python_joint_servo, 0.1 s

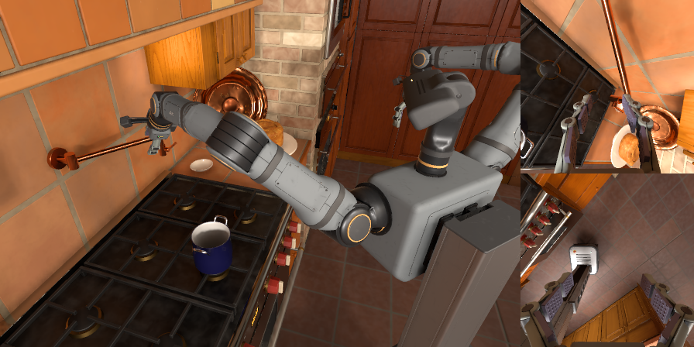R joints 5 146 109 146 -78 11, 402 -337 403, 0 0 -100, 0 -100 0, 106. L joints -15 136 81 129 -38 84, 630 518 427, 67 17 -72, 74 -13 66, 52. Torso joints 815. Camera -344 629 900, 75 -38 -54, -45 -89 0
right.servo_j([0.083, 2.555, 1.907, 2.544, -1.369, 0.188])
right.gripper.move(0.106)
left.servo_j([-0.268, 2.373, 1.410, 2.249, -0.663, 1.472])
left.gripper.move(0.052)
torso.move(0.815)

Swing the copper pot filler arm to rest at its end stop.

right.servo_j([0.083, 2.554, 1.907, 2.544, -1.370, 0.188])
left.servo_j([-0.404, 2.386, 1.305, 2.247, -0.461, 1.701])
